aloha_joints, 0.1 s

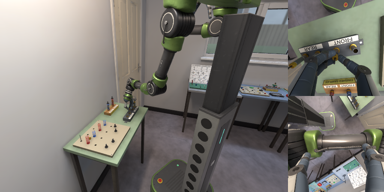R joints 3 81 130 2 110 -1, 250 -232 1642, 0 0 -100, 100 0 0, 126, tips 0 -75 146, 12 74 147, -12 74 147. L joints -7 13 70 -32 -96 -69, 527 214 912, 3 -10 -99, -25 96 -10, 5, tips 0 12 145, 12 -9 146, -12 -10 146. Torso joints 833. Base. Camera -365 775 1537, 70 -57 -43, -63 -78 2
[-0.114, 0.231, 1.229, -0.552, -1.677, -1.196, 0.04, 0.000, 0.012, 0.145, 0.012, -0.009, 0.146, -0.012, -0.010, 0.146, 0.047, 1.408, 2.264, 0.032, 1.914, -0.025, 1.00, 0.000, -0.075, 0.146, 0.012, 0.074, 0.147, -0.012, 0.074, 0.147, 0.833, 0.000, 0.000, 0.000]

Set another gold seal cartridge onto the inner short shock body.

[-0.113, 0.235, 1.206, -0.552, -1.659, -1.186, 0.00, 0.000, 0.006, 0.142, 0.012, -0.002, 0.144, -0.012, -0.004, 0.144, 0.046, 1.408, 2.264, 0.032, 1.914, -0.025, 1.00, 0.000, -0.075, 0.146, 0.012, 0.074, 0.147, -0.012, 0.074, 0.147, 0.833, 0.000, 0.000, 0.000]
